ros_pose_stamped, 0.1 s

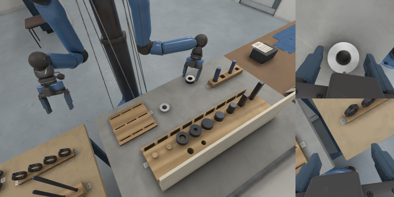R 416 -261 205, 50 0 -87, 0 -100 0, 94. L 211 445 32, 31 -27 -91, -64 -77 1, 76. Base. Camera 886 148 760, -62 0 -79, 15 98 -11
right_pose: {position: {x: 0.4156, y: -0.2611, z: 0.2049}, orientation: {x: -0.966, y: 0.000, z: -0.259, w: 0.000}}
right_gripper: {position: 0.0940}
left_pose: {position: {x: 0.2113, y: 0.4451, z: 0.0317}, orientation: {x: 0.919, y: -0.335, z: 0.194, w: 0.074}}
left_gripper: {position: 0.0764}
base: {forward: 0.0000, left: 0.0000, turn_left: 0.000}

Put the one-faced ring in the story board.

left_pose: {position: {x: 0.2123, y: 0.4460, z: 0.0216}, orientation: {x: 0.919, y: -0.334, z: 0.194, w: 0.072}}
left_gripper: {position: 0.0634}
base: {forward: 0.0001, left: -0.0001, turn_left: 0.000}
